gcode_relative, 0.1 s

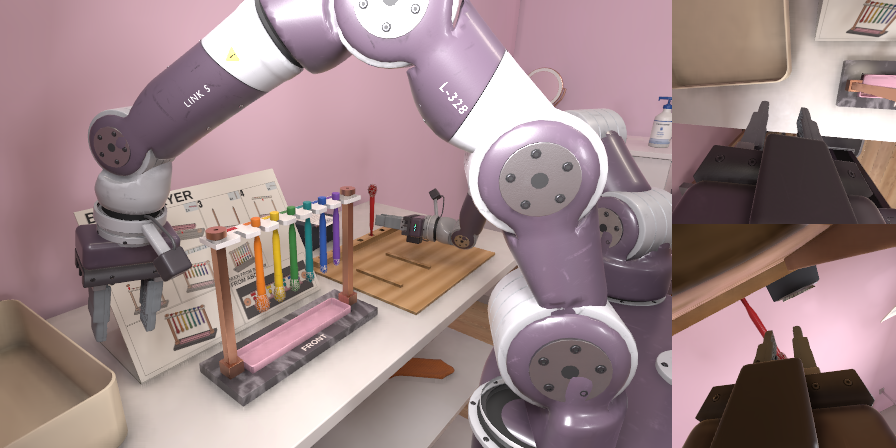R 631 -339 90, 97 24 0, -23 94 23, 26. L 467 410 205, 24 12 -96, -16 -97 -16, 42. Base. Camera -13 567 486, 63 -70 -35, -75 -67 -1

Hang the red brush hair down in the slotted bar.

T1 G91 G1 X5.6 Y-6.9 Z-2.4 A-2.6 B-0.8 C0.4 S26.1
